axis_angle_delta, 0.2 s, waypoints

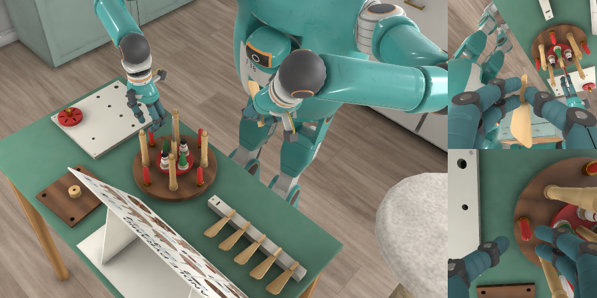R 439 -170 98, -1 6 -100, -5 100 6, 28, tips 0 -23 145, 12 22 147, -12 22 146. L 432 174 337, -29 -41 -86, 81 -59 0, 1, tips 0 10 145, 12 -8 146, -12 -8 147. Base. Camera 1012 501 976, -54 -39 -75, -62 78 4

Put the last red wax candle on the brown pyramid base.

right position: -0.3 -3.8 7.7; rotation: -0.29 0.94 -0.18 0.1; thumb: 0.0 0.0 0.0; index: 0.0 0.0 0.0; middle: 0.0 0.0 0.0
left position: 0.0 0.0 0.0; gripper: 0.0; thumb: 0.0 -1.0 -0.4; index: 0.0 0.8 -0.3; middle: 0.0 1.0 -0.5
base: -0.1 0.0 0.0
